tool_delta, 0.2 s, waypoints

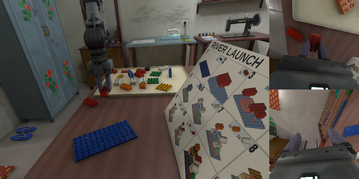R -484 138 384, 0 100 0, 94 0 35, 94. L -154 274 582, 0 100 0, 100 0 -8, 30. Base. Camera 351, -4 45 89, 100 9 0

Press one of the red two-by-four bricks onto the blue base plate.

R500500500 L468503502500500518489 B500500500
